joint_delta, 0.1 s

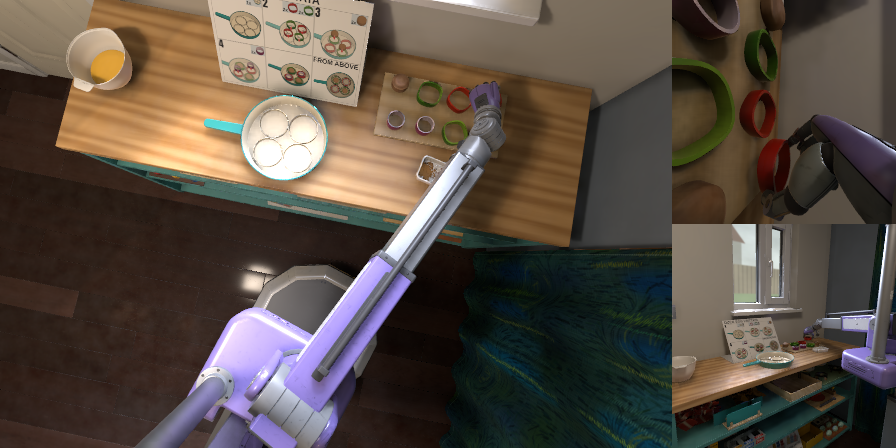R joints 10 82 278 30 -32 -94, 959 -115 64, 54 -42 -73, 62 78 0, 37, tips 15 8 122, 15 88 122, 7 32 76, -8 29 69, -16 30 59. Torso joints 691. Base. Camera 364 61 1105, 7 4 -100, 47 -88 0

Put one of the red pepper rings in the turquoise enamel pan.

R473513464463499547485t501514499i501487501m500499496r500500496l500501498 B500500500
